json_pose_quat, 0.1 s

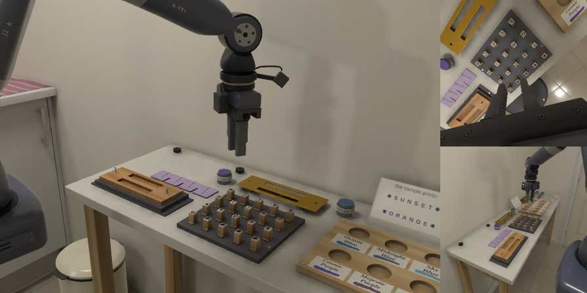R 491 -259 188, 0 -1 -100, -39 -92 0, 26. Camera -95 -801 493, 66 66 -36, 71 -70 1
{"arm": {"position": [0.491, -0.259, 0.188], "rotation": [0.002, 0.980, -0.197, 0.001], "gripper": 0.026}}

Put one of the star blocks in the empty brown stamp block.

{"arm": {"position": [0.477, -0.264, 0.156], "rotation": [0.003, 0.939, -0.344, 0.000]}}
